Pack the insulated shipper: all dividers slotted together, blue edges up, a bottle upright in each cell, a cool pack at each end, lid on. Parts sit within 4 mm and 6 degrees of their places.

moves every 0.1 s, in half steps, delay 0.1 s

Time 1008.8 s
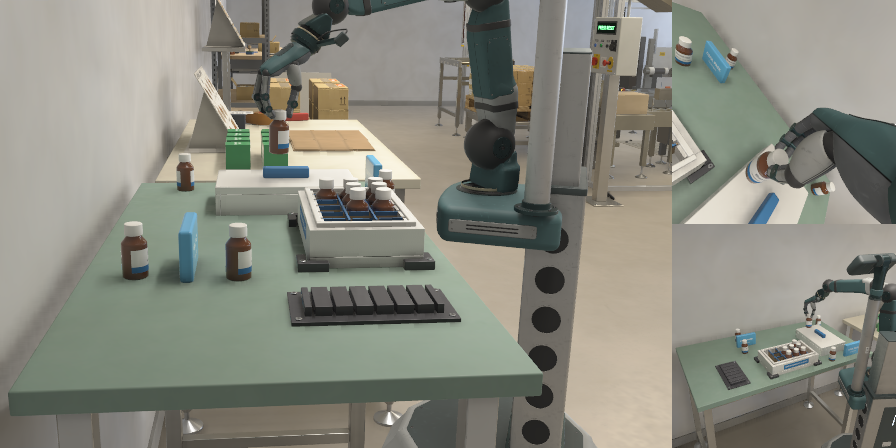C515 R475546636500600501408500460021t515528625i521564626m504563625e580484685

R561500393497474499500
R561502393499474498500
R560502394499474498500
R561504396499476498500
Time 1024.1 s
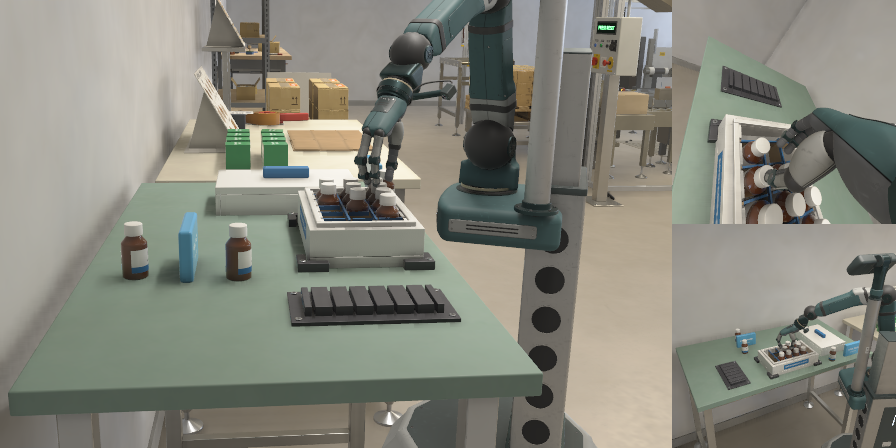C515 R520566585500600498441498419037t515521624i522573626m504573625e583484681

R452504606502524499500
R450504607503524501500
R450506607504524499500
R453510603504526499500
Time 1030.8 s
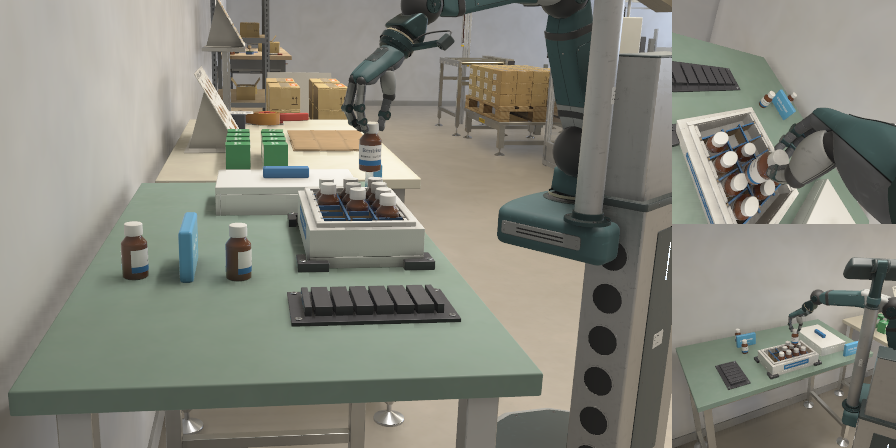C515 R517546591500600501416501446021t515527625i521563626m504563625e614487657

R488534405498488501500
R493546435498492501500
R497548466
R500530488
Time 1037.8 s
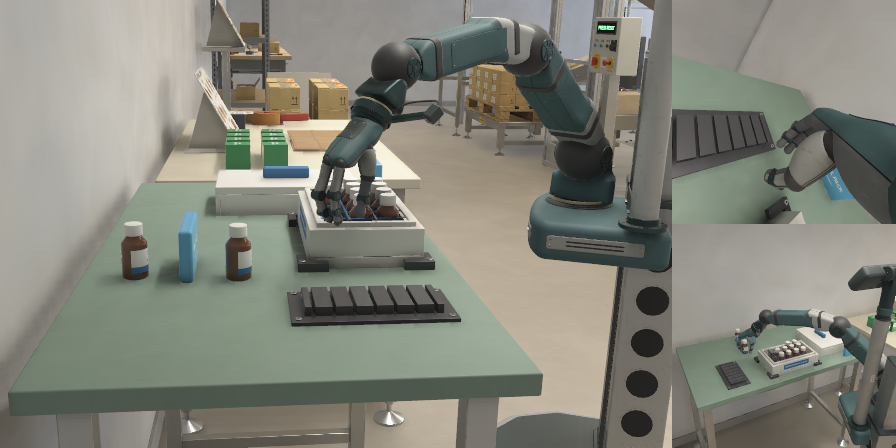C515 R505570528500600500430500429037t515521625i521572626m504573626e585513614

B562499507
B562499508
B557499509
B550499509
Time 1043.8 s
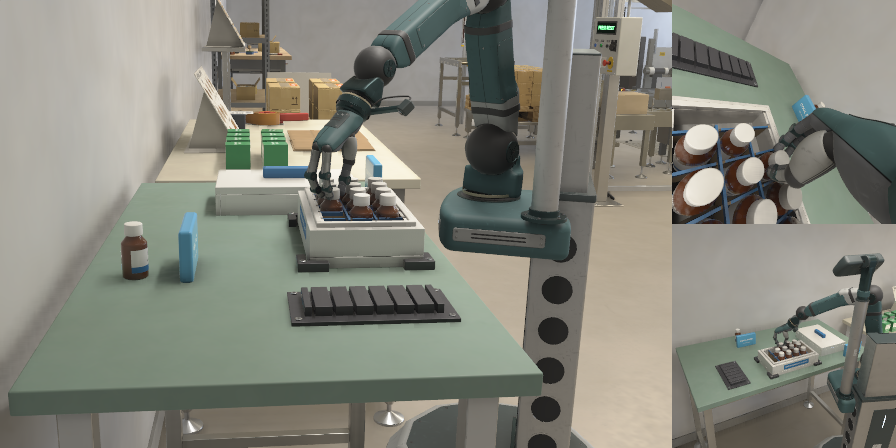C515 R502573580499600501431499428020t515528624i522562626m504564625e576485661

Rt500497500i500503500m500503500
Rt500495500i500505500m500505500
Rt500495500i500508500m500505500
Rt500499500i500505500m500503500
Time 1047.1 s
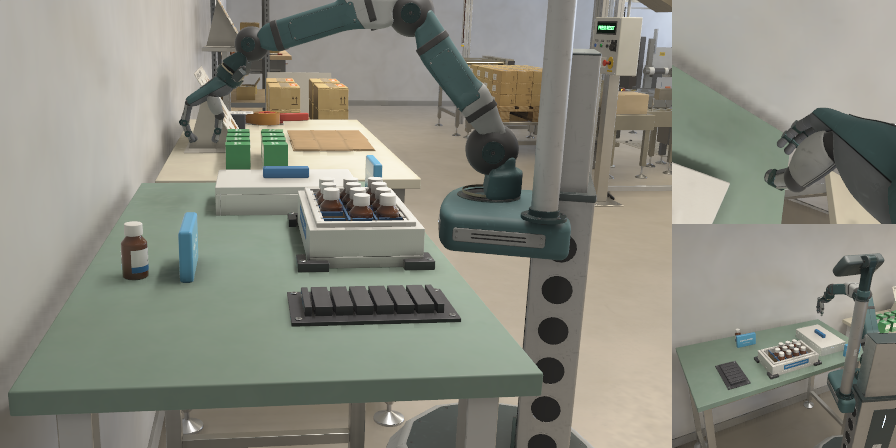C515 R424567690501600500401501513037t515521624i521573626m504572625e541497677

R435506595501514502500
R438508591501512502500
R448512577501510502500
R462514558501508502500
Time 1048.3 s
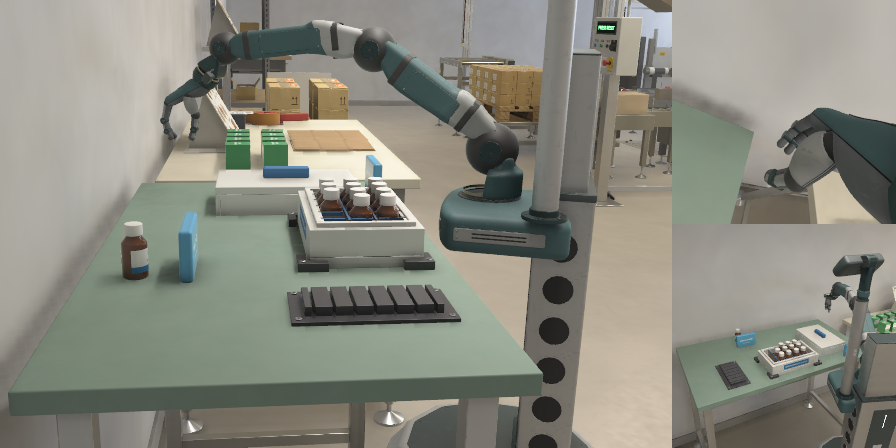C515 R409570716500600500403500526037t515521624i521573626m504572625e524517689

B471501480
R501498502 B463501474
B456501470
B449502466
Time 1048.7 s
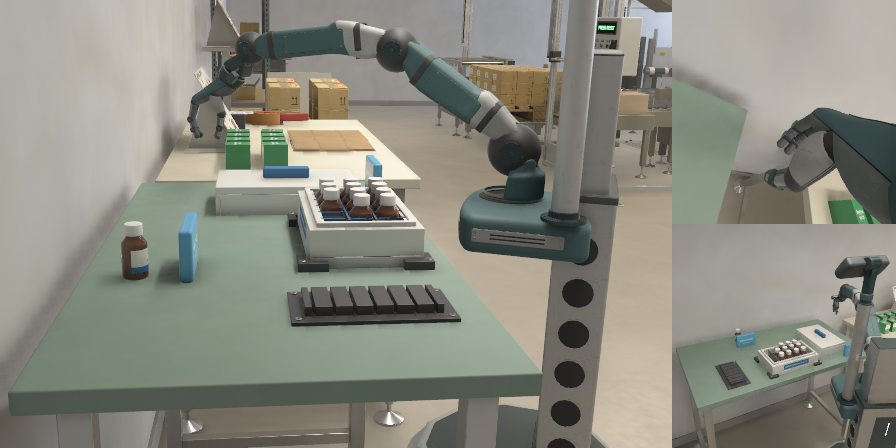C515 R425570725500600500405500532037t515521624i521573626m504572625e535517690

B443502461
B438502460
R502498499 B435503457
B432503454
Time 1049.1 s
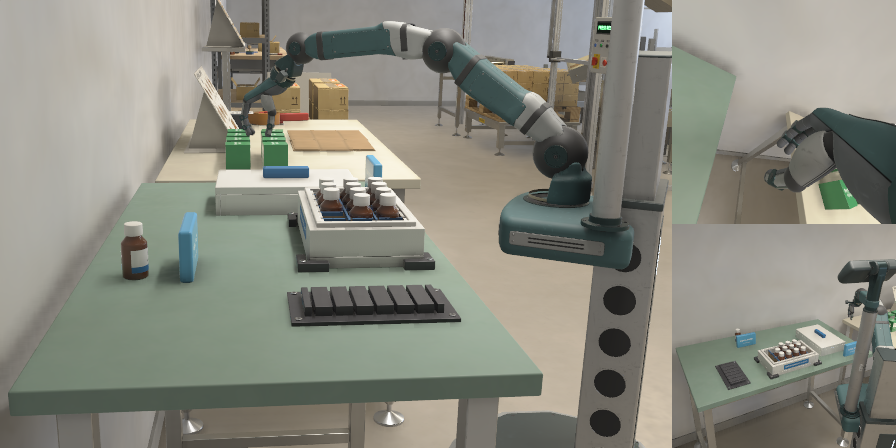C515 R456570737500600500409500543037t515521624i521573626m504572625e560517691

B430503454
B429503453
B429503452
B431503454
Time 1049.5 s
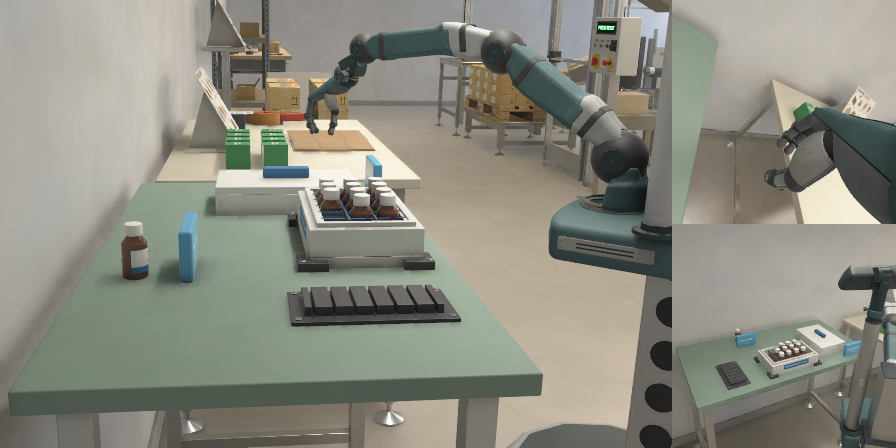C515 R497570748500600500417500555037t515521624i521573626m504572625e593517687

R500500500 B433503455
B437503458
B441502461
B447502466
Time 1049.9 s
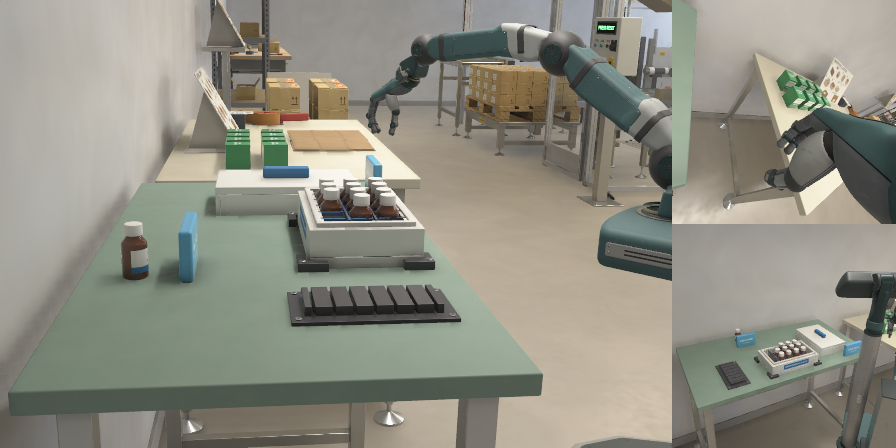C515 R536570753500600500425500566037t515521624i521573626m504572625e623517679

B453502469
B460502473
B468501479
R497502499 B476501486
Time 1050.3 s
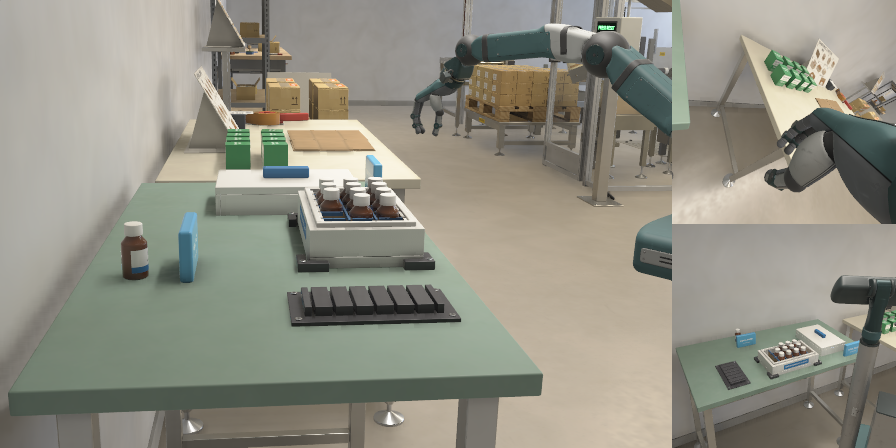C515 R563570753500600500431500573037t515521624i521573626m504572625e644517671

R496502498 B484501491
hold
B500501501
B506501507
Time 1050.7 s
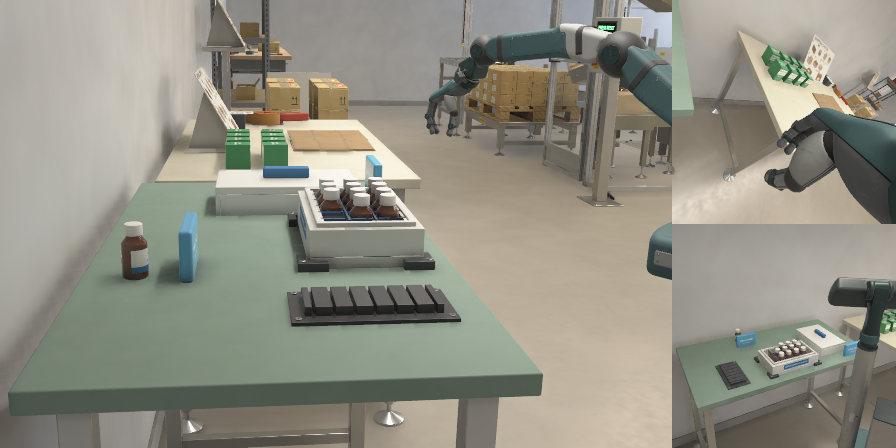C515 R568570751500600500432500574037t515521624i521573626m504572625e650517667

B511501515
B516501523
R498502501 B520501530
R497500499 B525501537
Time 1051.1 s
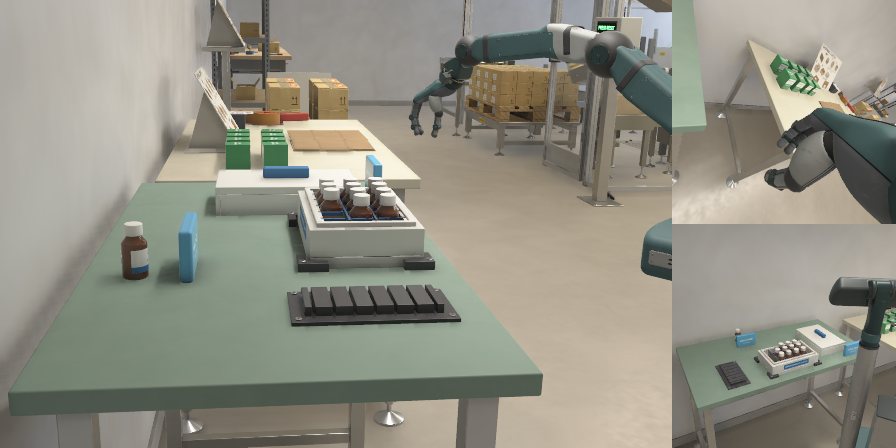C515 R556570746500600500428500569037t515521624i521573626m504572625e645517667

R497500499500500500500 B529502544
B533502551
R499500498 B536502557
B539502563
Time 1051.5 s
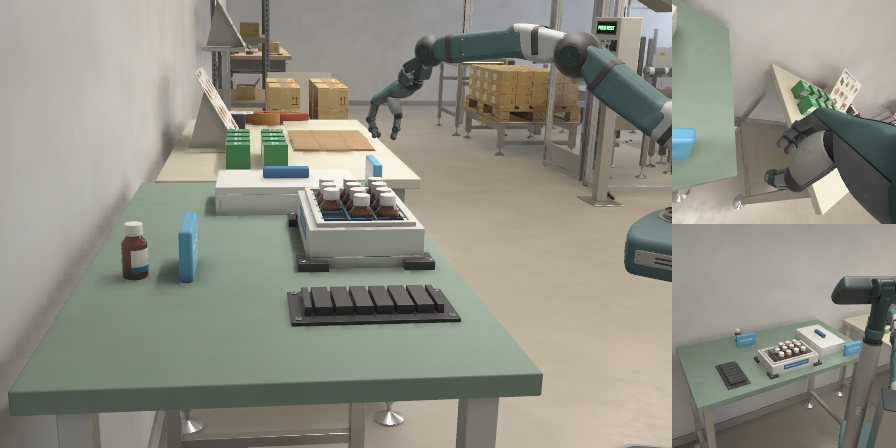C515 R527570731500600500419500558037t515521624i521573626m504572625e628517666

B542503569
B544503573
R499500498 B547504576
B548504579
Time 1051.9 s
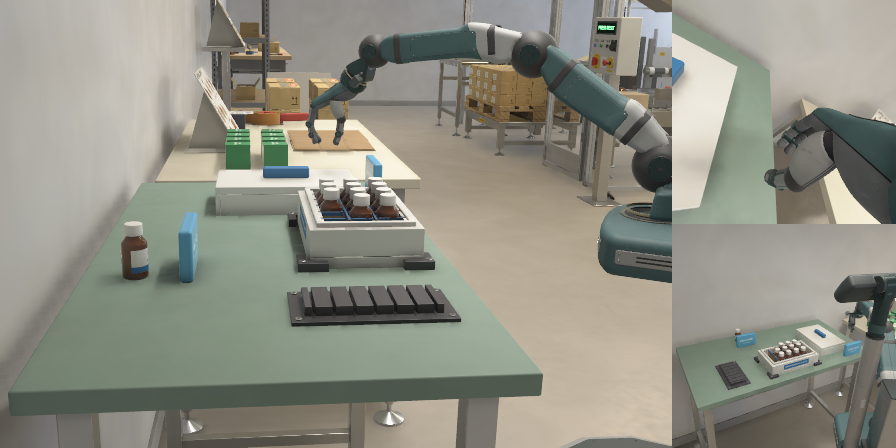C515 R491570702500600500408500539037t515521624i521573626m504572625e604517661

B549504581
B550504581
B550504582
B549504581
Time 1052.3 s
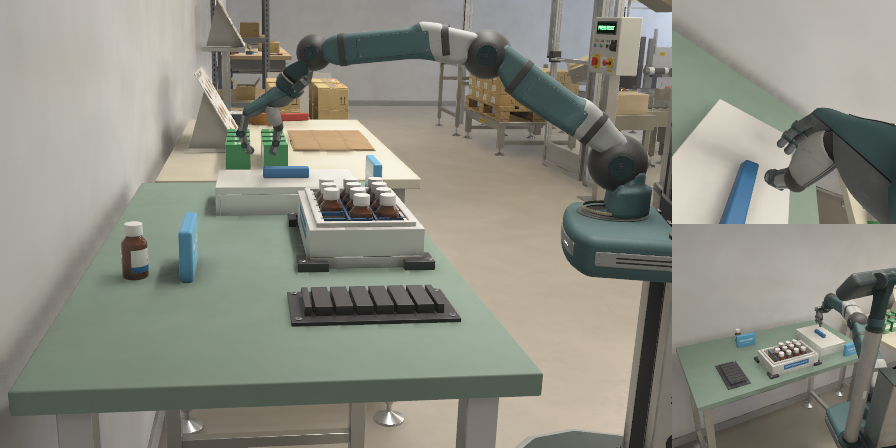C515 R457570660500600500401500515037t515521624i521573626m504572625e577517648

B548504580
B547504577
B546504574
B544503570
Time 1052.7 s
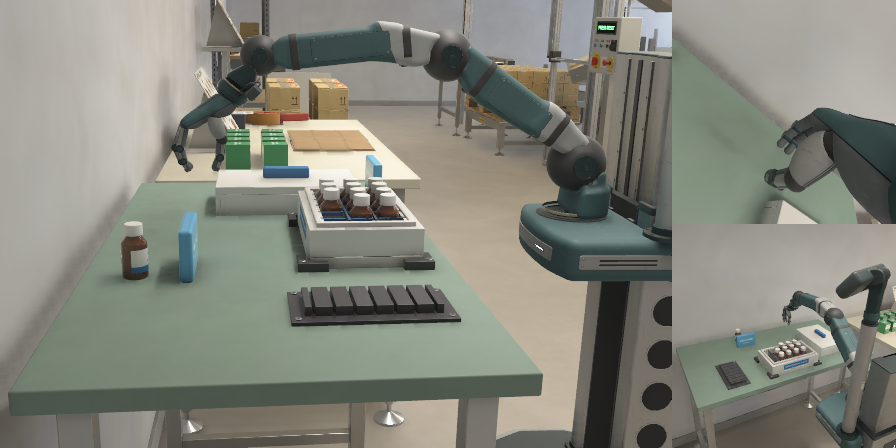C515 R435570611500600500400500491037t515521624i521573626m504572625e555517628

B541503566
B537503561
B534502555
R501500502 B531502547
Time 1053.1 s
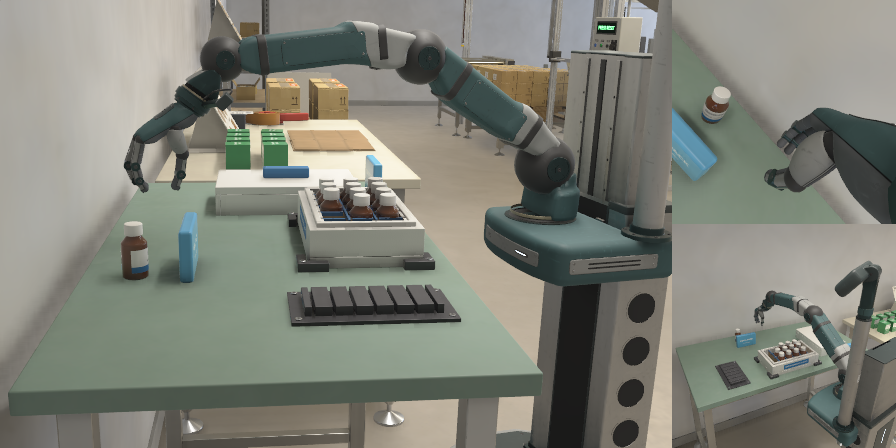C515 R427570567500600500404500470037t515521624i521573626m504572625e540517608

B527502542
B522501534
R501498502 B518501526
B513501520
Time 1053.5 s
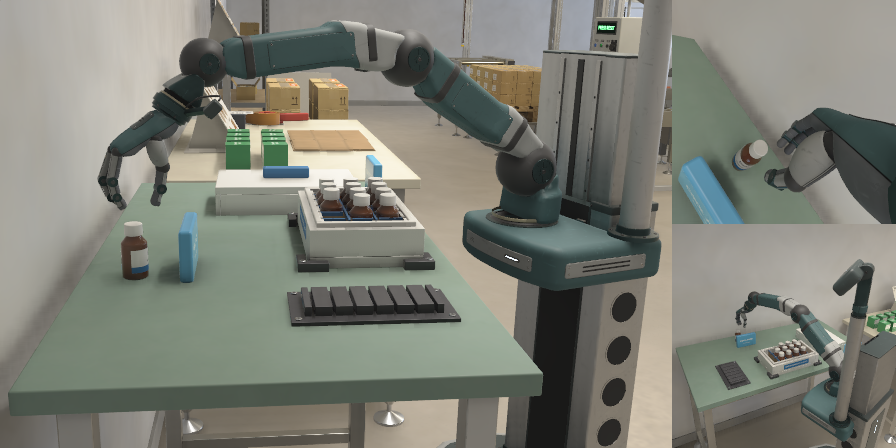C515 R426570540500600500409500459037t515521624i521573626m504572625e532517593

R500500500 B509501513
R501498502 B504501506
hold
hold
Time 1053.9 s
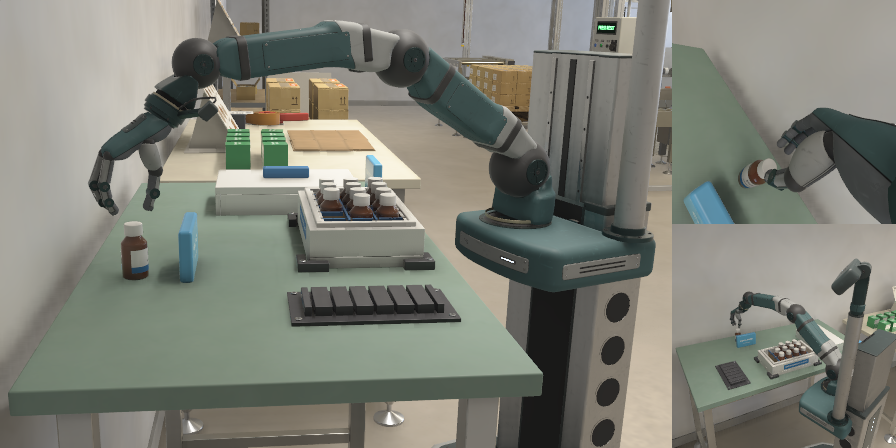C515 R425570534500600500410500456037t515521624i521573626m504572625e530517588

hold
hold
hold
hold
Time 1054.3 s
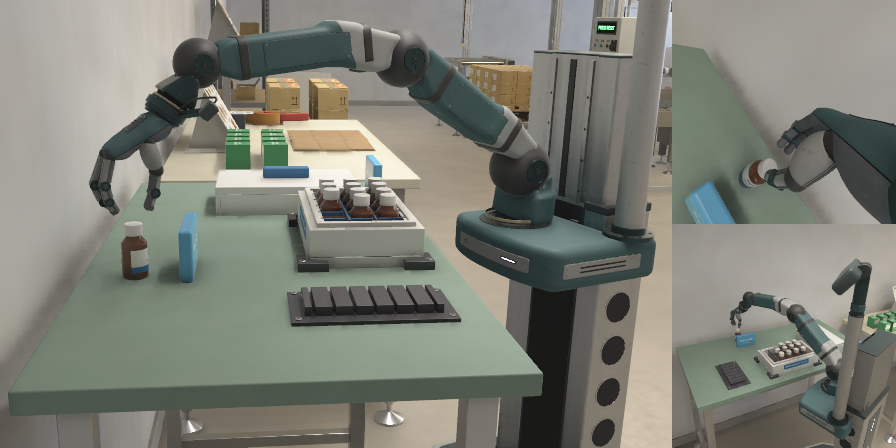C515 R426570533500600500410500456037t515521624i521573626m504572625e530517588

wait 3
B500500500
hold
hold
R500514507
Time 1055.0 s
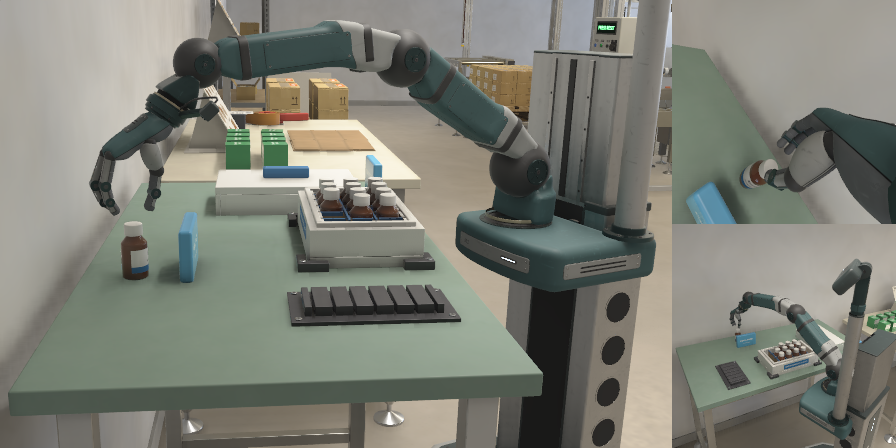C515 R426570533500600500410500456037t515521624i521573626m504572625e530517588

R500530514500502500500
R499536510
R499534503t500505500i500494500m500495500
R500526500
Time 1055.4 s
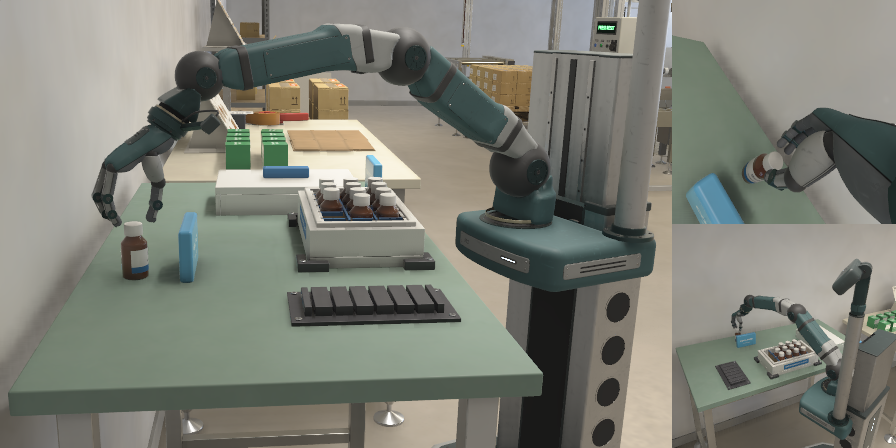C515 R426577535500600500410500457035t515522624i521571626m504571625e530516589

R501514502t500505500i500494500m500495500
Rt500504500i500494500m500494500
Rt500504500i500494500m500495500
Rt500499500i500499500m500494500
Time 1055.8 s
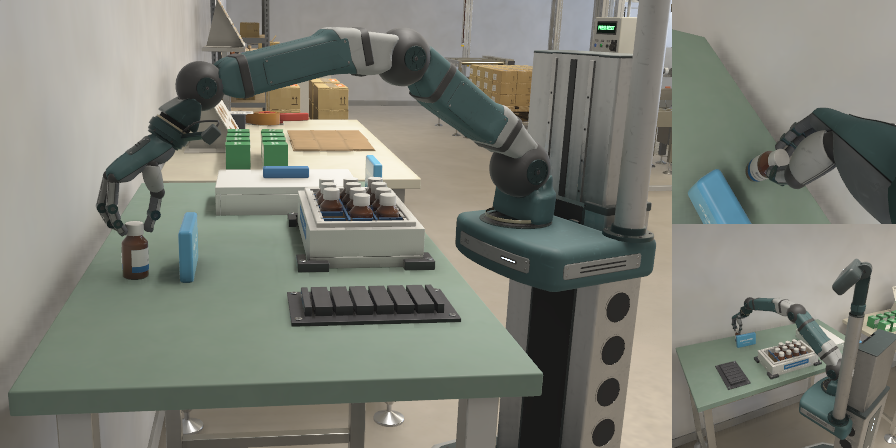C515 R426578535500600500410500457024t515526625i521565626m504565626e530516589

Rt500504499i500497499m500499499
Rt501509498i500495498m501499499
Rt501513497i500493498m501498498
R500496500t501511497
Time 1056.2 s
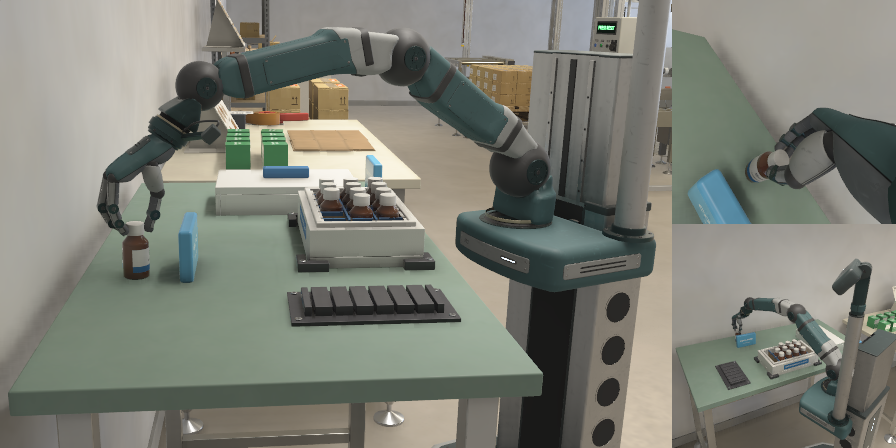C515 R426578535500600500410500457022t515527624i521563625m504564626e530516589

R500476500i499493498m500496498
R503452501t501508498i499494498m500496499
R514428507
R529414515m500497499
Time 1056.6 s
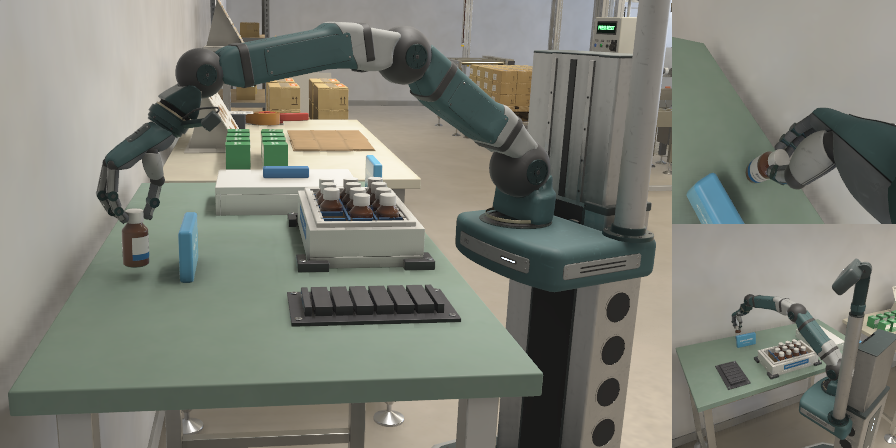C515 R427572535500600500410500457021t515527624i521563625m504564625e531516589

R550420525t501510498
R567434530t501511498i499493499m500496499
R581454536t501512497i499492498
R588470540
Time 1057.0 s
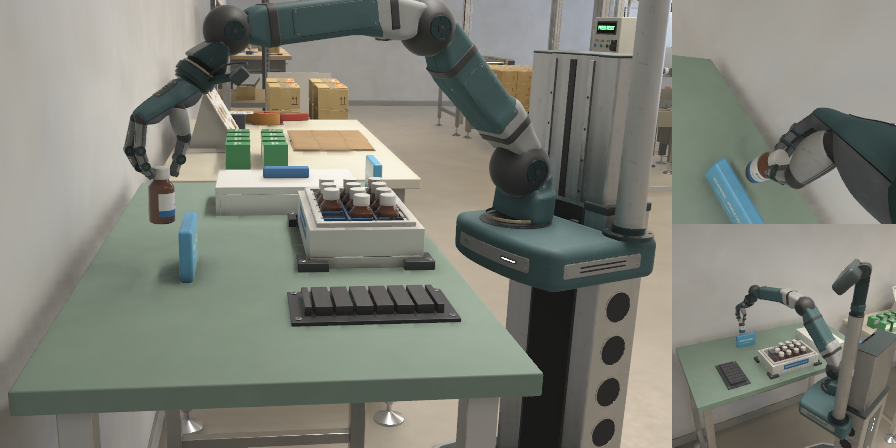C515 R441555542499600500410499457021t515528624i521564626m504564626e545500596

R592484542i500491497
R594492541m500496498
R594498541
R595500543
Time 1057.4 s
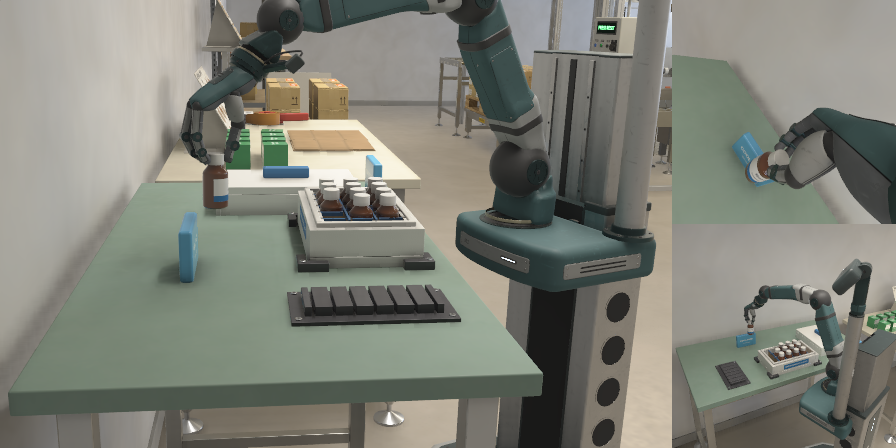C515 R458553549499600499410499457021t515527624i521563625m504564625e560491603

R595500543
R594500541
R594500541501498497500
R592502542
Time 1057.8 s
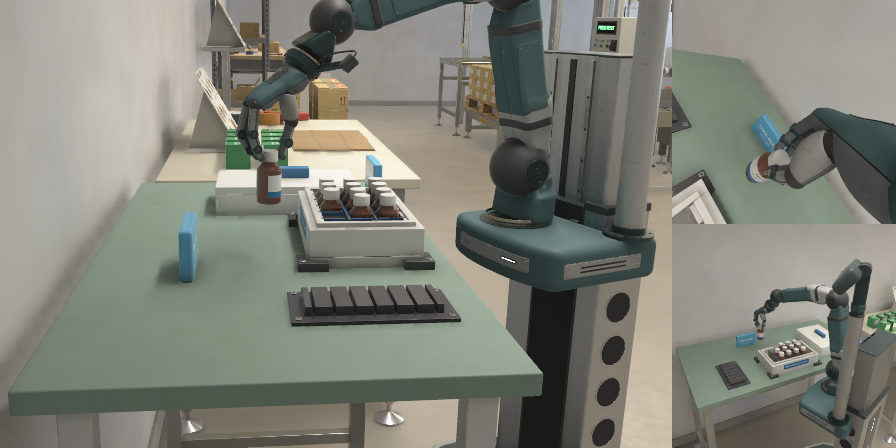C515 R479553559499600499410499456021t515527624i521563625m504563625e579484612

R592504542
R590506539
R573512531
R551514524
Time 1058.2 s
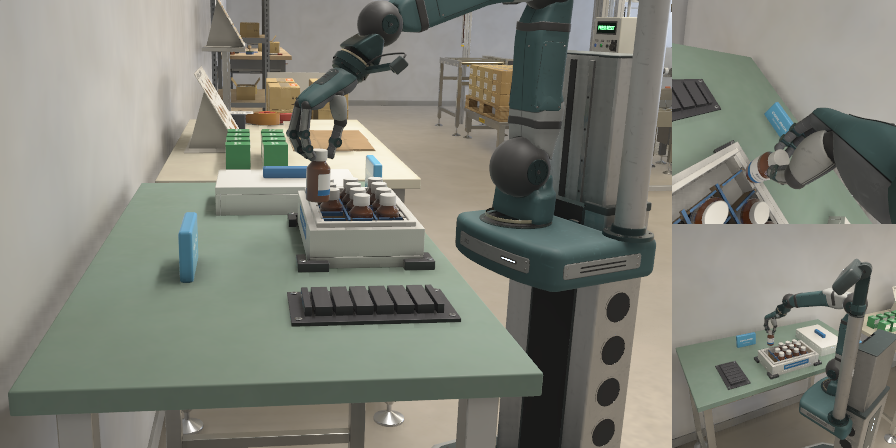C515 R500555568499600499410499456021t515527624i521563625m504563625e601484623

R525510512
hold
Rt502509498i499495499m500498499
R499500498
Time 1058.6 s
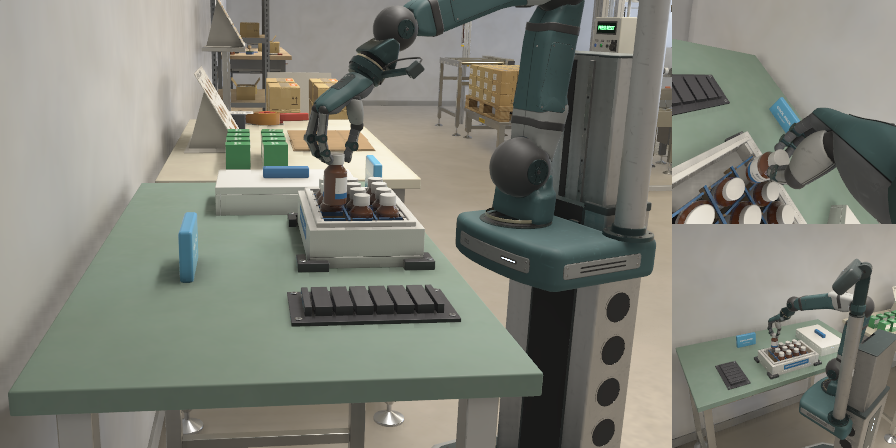C515 R503556570500600499410500456021t515527624i521563625m504564625e604485625

hold
Rt501509498
hold
hold
R500512500497502499500
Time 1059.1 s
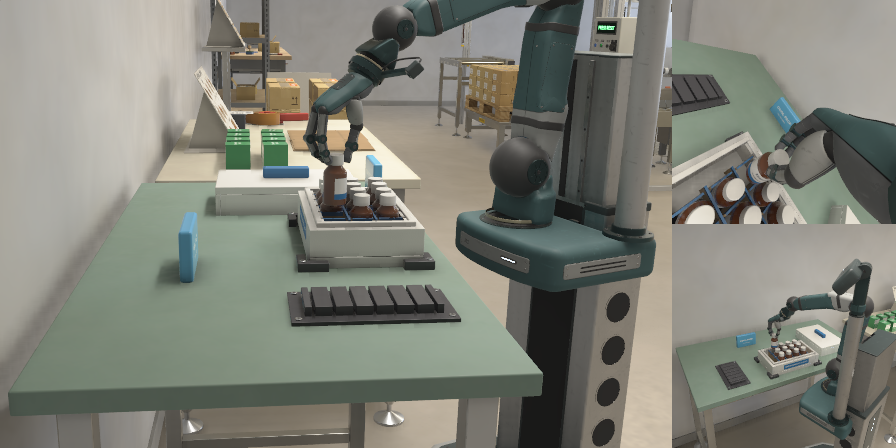C515 R503556570500600499410500456021t515527624i521564626m503564625e604484625

R499524498496506498500
R497524499
R500520500
R500518500
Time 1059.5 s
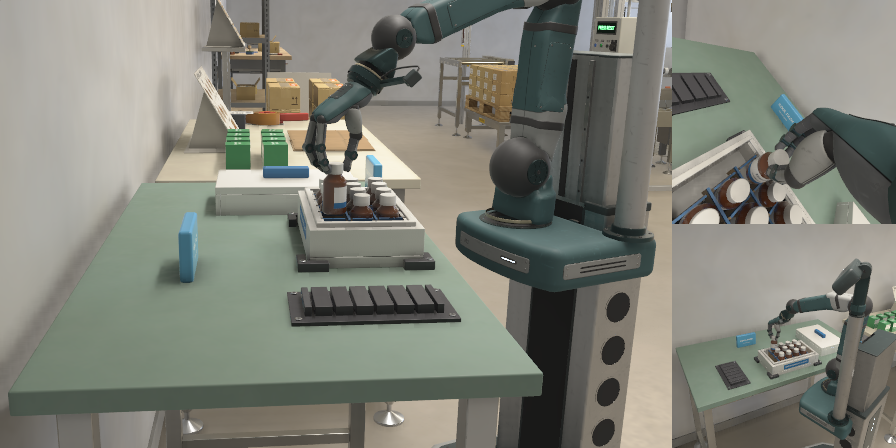C515 R503561569501600498409500458021t515528624i521564626m503564625e603484624

R500520500
R500530500
R500540500
R500544500
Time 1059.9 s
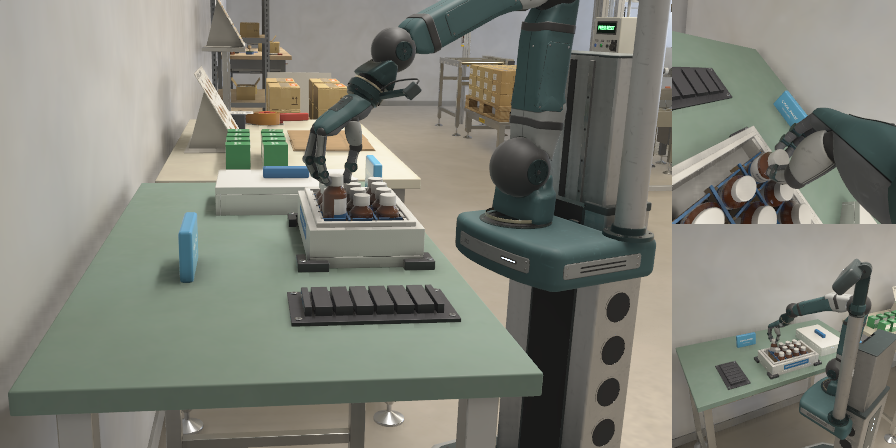C515 R503566569501600498409500458021t515528624i521564626m503564625e601484623

R501540502t500509498i500493498m501497499
R501526502
R500512500t500507499i500495499m500498500
R500504500t500502500i500499500m500499500
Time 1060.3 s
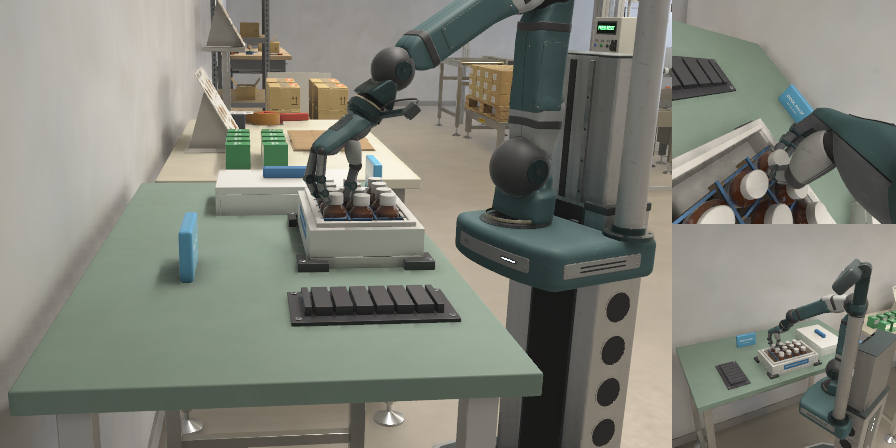C515 R503573569501600498409500458022t515527624i521563626m504564625e598484622

R500502500t501499500i500501500m499501500
Rt501497500i499503500m500503500
Rt501495500i499505500m500505500
Rt500496500
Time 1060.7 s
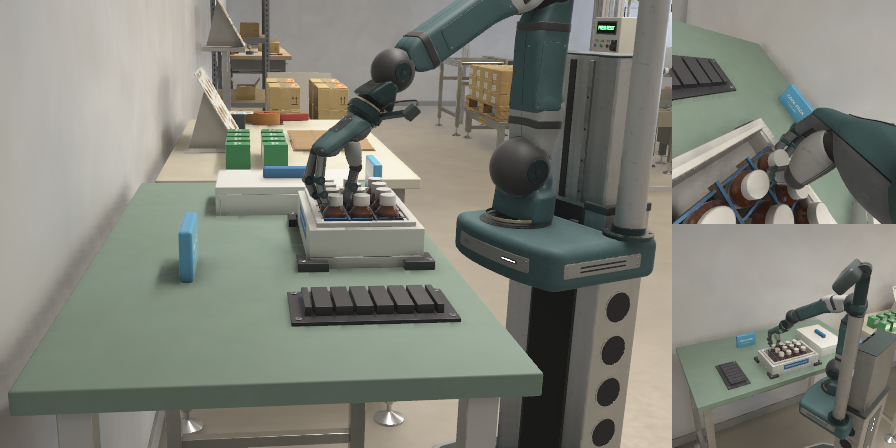C515 R503574569501600498409500458026t515525625i521566626m504566626e598484622

Rt500499500i500504500
hold
hold
hold
R500486500
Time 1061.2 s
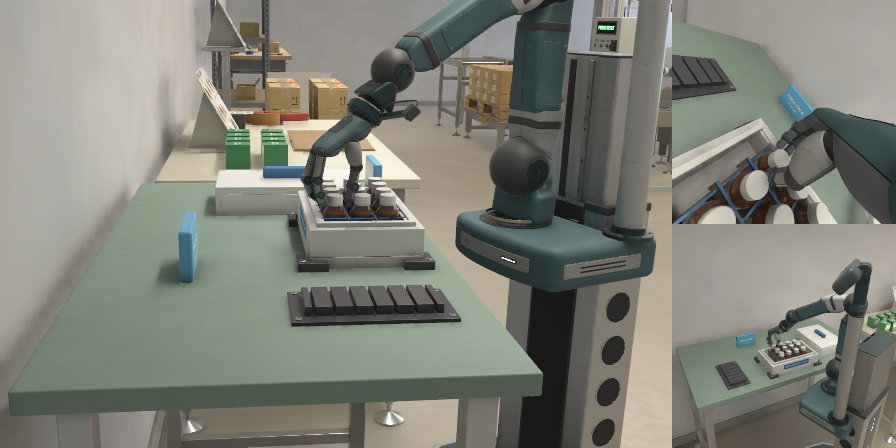C515 R503574569501600498409500458032t516523625i521571626m504570626e598484622

R500474500
R500470500
R500474500
R500484500
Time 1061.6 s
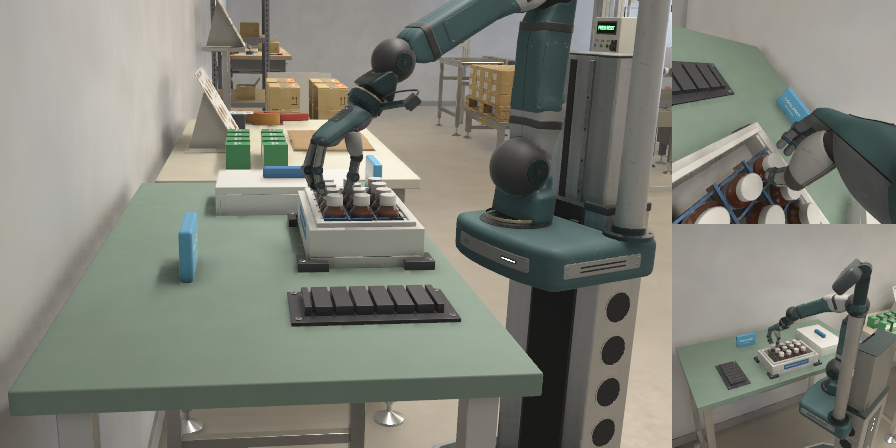C515 R503569569501600498409500458032t516523625i521571626m504570626e600484623

Ri500499500
Rt500501500
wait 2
Rt499493501i501510500m500504500
Rt498474500i501530496m500521499
